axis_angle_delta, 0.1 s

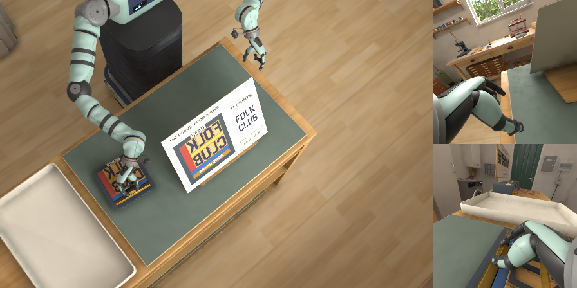R 674 -513 54, 62 -7 -78, -10 -99 0, 14, tips 13 20 105, 14 56 106, 5 36 62. L 575 173 152, 15 -40 -91, -94 -34 0, 41, tips 12 -3 104, 12 -77 105, 5 -36 62. Base. Camera 1149 -613 1814, -23 25 -94, 64 77 6

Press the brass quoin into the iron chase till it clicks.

right position: -0.1 0.0 -0.7; rotation: 0.41 0.91 -0.03 0.6; gripper: 1.4; thumb: -0.1 0.2 -0.1; index: -0.3 0.4 0.0; middle: 0.0 0.0 0.0
left position: 0.1 -0.1 0.0; rotation: 0.85 0.52 0.00 0.1; gripper: 4.1; thumb: 0.0 0.0 0.0; index: 0.0 0.0 0.0; middle: 0.0 0.0 -0.1
base: 0.0 0.0 0.0
